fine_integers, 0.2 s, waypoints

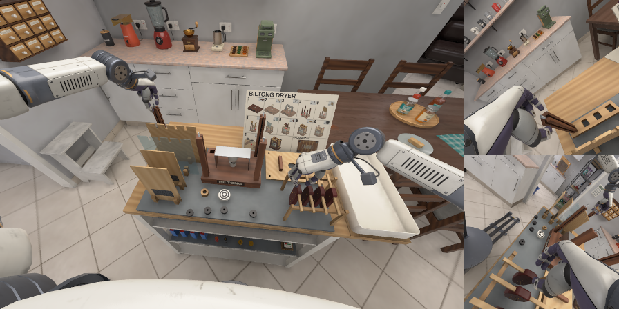R 458 -195 184, 0 0 -100, 0 100 0, 22, tips 15 28 124, 24 65 125, 6 65 125, -10 40 66, -22 39 60. L 702 391 280, 0 0 -100, -100 0 0, 21, tips 15 -21 124, 15 -72 125, 7 -43 74, -10 -40 66, -21 -39 60. Base. Head 6 50. Camera 127 8 692, 64 7 -76, 11 -99 0
45816,-19488,18415,-18,-31386,60,2151,1507,2839,12438,2375,6507,12547,645,6473,12519,-973,4031,6601,-2154,3914,5983,70182,39126,28035,22197,-22172,29,2116,1490,-2141,12396,1501,-7208,12522,666,-4306,7438,-973,-4008,6598,-2147,-3887,5960,0,0,0,1070,8667

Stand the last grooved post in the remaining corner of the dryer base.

45815,-19482,18417,-19,-31386,62,2149,1516,2928,12385,2372,6454,12545,645,6481,12516,-974,4031,6610,-2116,3908,5914,70185,39125,25835,22205,-22177,51,2143,1490,-2077,12396,1492,-7179,12521,664,-4315,7458,-976,-4002,6603,-2120,-3867,5978,0,2,1,1077,8666
